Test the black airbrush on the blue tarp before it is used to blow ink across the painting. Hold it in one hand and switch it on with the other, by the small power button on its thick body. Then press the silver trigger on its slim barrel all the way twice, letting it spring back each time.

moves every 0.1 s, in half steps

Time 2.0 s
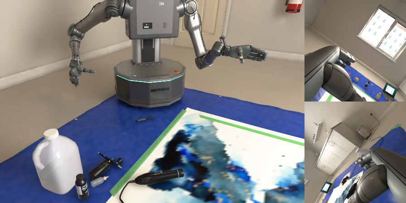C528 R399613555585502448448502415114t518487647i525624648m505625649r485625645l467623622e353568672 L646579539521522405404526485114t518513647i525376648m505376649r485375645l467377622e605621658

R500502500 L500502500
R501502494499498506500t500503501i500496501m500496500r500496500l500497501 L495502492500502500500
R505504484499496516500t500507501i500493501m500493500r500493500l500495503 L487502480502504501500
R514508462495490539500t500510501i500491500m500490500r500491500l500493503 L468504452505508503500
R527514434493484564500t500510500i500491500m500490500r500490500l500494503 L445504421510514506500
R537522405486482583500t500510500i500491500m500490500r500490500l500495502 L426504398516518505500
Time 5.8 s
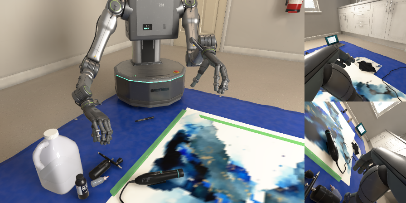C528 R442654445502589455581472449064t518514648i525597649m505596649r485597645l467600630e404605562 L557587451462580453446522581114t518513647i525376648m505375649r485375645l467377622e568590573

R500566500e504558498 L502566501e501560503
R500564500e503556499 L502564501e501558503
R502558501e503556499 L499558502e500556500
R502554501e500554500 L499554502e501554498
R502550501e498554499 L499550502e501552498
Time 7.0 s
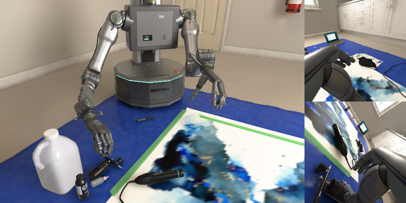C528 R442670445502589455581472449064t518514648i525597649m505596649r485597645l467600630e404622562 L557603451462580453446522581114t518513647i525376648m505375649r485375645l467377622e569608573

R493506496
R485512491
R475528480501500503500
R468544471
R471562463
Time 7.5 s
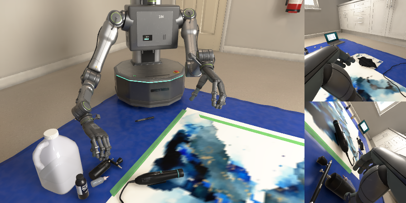C528 R438675442502589455581473449064t518514648i525597649m505596649r485597645l467600630e405621559 L558603451462580453446522581114t518513647i525376648m505375649r485375645l467377622e569608573

R477572460
R488570462
R496560469
R499544478
R499530486
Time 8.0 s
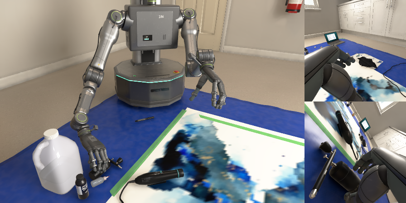C528 R436686436502589455581473449064t518514648i525597649m505596649r485597645l467600630e413613547 L557603451462580453446522581114t518513647i525376648m505375649r485375645l467377622e569608573

R500516493
hold
hold
hold
R500506496t500502500i500498500m500498500r500498500
R500510493t500505500i500495500m500495500r500495500l500496500
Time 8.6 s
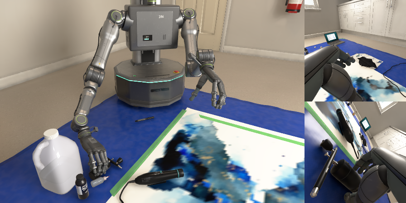C528 R436688435501589455581473449064t518515648i525596649m505596649r485597645l467600630e416611544 L557603451462580453446522581114t518513647i525376648m505375649r485375645l467377622e569608573

R501510494t500505500m500495500r500495500
Rt500505500i500495500m500495500r500495500
Rt500504500i500495500m500495500r500495500l500497500
Rt500503500i500496500m500495500r500495500l500497500
Rt500503500i500496500m500495500r500495500l500497500
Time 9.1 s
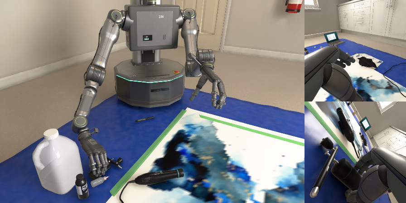C528 R436690434501589455581473449049t518521648i525589649m505588649r485589645l467594630e418608541 L558603451462580453446522581114t518513647i525376648m505375649r485375645l467377622e569608573

Rt500503500i500496500m500500499r500495500l500497500
Rt500503500i500496500m500501500r500495500l500497500
Rt500499500i500501500m500499500r500496500l500496500 Lm500514500r500510501l501511506
Rt501512498i500494499m500495499l500494500 Lm500520501r499520503l497513506
Rt502527494i500487497m500492498r500496499l500494500 Lm499517502r497520502l495518507
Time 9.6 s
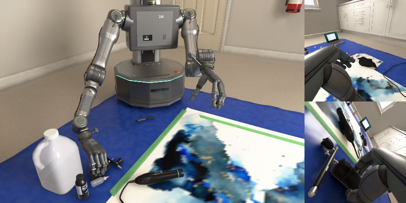C528 R436690434501589455581473449044t518524648i525585649m505586649r485582645l467588630e418608541 L558603451462580453446522581113t518513647i525376648m505389650r485386646l466387627e569608573

Rt503539488i499480495m500490497r500494498 Lm499519498r496520501l497518505
R500500500t503537488m500490497 Lm500519497r499520499l498518504
Rt503537487i499478494m500487496l500497500 Lm501519496r501519498l499518502
Rt502537488m501487497 Lm501518494r502519496l502518501
Lm501517493r502518495l505517499
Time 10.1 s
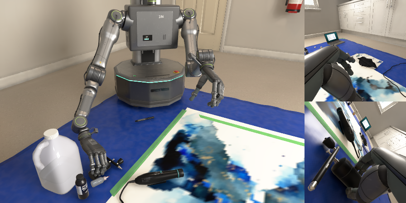C528 R436690434501589455582473449040t519527648i524585649m504585649r485581644l467582630e418608541 L558603451462580453446522581098t518513647i525376648m505419645r483419645l462417633e569608573

Lm501517492r502518494l506516498
Lm501516491r502517492l506515497
Lm500515490r502516491l506515495
Lm500514489r503515490l506515494
Lm501513488r503514489l506514493
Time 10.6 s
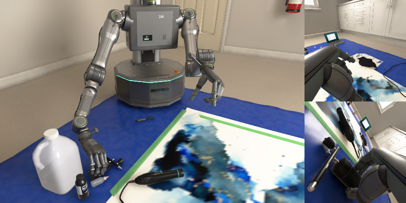C528 R436690434501589455581473449040t519527648i524584649m505584649r485581644l467581630e418608541 L558603451462580453446522581084t518513647i525376648m506446630r487447632l472443627e569608573

Lm500512488r501513488l506513492
Rt500537487i500478494 Lm500510487r501512488l505512492
R499492502 Lm500509487r502511487l505508493
R500480504 Lm501508486r502510487l504504494
R506460506497500501500 Lm501506488r501508487l503502495
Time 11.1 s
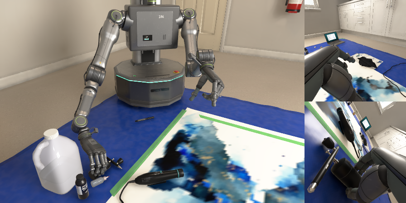C528 R436689434501589455582473449040t519527648i525584649m505584649r485581644l467581630e417609542 L557603451462580453446522581075t518513647i525376648m506463608r490467612l477461615e569608573

R515440507496500500500 Lm500502491r500504490l503502496
R542426500486502501500 Lm500500493r500502492l503502495
R574418491474504500500 Lm500498494r500500493l504502495
R603414481463506499500 Lm500498495r500500494l504501495
R617412478458510495500 Lm500498495r500499494l503501495
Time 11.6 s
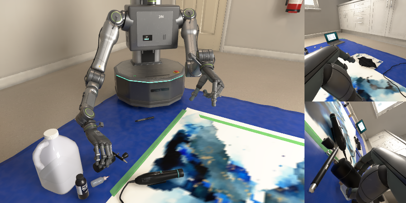C528 R446676433499584445581468450040t519527648i525584649m505584649r485581644l467581630e414619553 L558603451462580453446522581075t518513647i525376648m507464594r490470598l478465607e569608573

R621412476460512492500 Lm500498495r500499494l503501495
R622412477467512489500 Lm500497495r500498495l503501495
R623410472474512484500 Lm500497495r499498495l503500495
R624410471483510482500 Lm500497495r499498495l503500495
R623410468490510478500 L494504499497502505500m500497496r499498495l503500495
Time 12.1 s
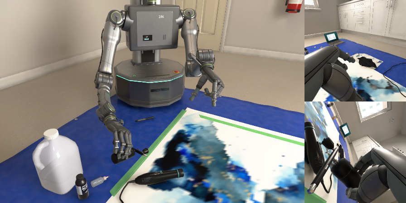C528 R470657426500570429573452453040t519527648i525584649m505584649r485581644l467581630e427624556 L557603451462580453446522581078t518513647i525376648m507459586r490468588l478466600e569608573

R623412468496510476500 L484508495493506512500m500497496r500497495l503500494
R624410466502510473500 L458518484487516520500r500497496l503500494
R624412466505508473500 L429526470484526526500r499497496l503500494
R623412465509508470500 L404532457492534521500r499497496l502500495
R623412465512508470500t499538487 L389534451504540509500r499497496l502499495
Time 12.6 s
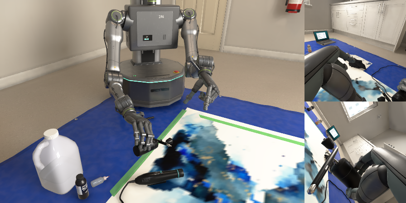C528 R493642420507570429562441448040t519526648i525584649m505584649r485581644l467581630e444619548 L550605448450573453451521585079t518513647i525376648m507456582r489463581l479466592e568608573

R602426471511506474500 L389528451514540490500r499497496l502499495
R576442479510506480500 L396524455521538470500r500497497l502499495
R545466488508504486500 L408524462521532461500l502499495
R525480494 L428536472515522467500l502499495
L450544481l501498495
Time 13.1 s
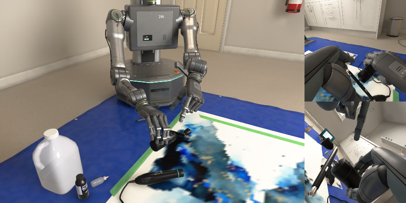C528 R511629415515573434550437441040t517526648i525584649m505584649r485582644l467581630e454611542 L528613439450584476478515596079t518513647i525376648m507456582r489459575l479465583e561589560

L469542490504504490500l501498495
L481530493l501498496
Ll501498496
Ll501498496
Ll500498496
